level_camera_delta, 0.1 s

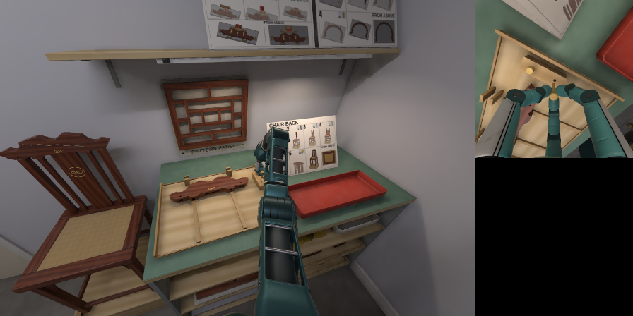R 119 503 577, -1 100 4, 27 4 -96, 9, tips 0 -13 152, 11 6 152, -11 6 152. Base. Head 67 36. Camera 607, 0 59 81, 100 0 0

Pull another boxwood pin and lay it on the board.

R501509499500500500491t500514493i483488489m519488487 B500500500 E499500
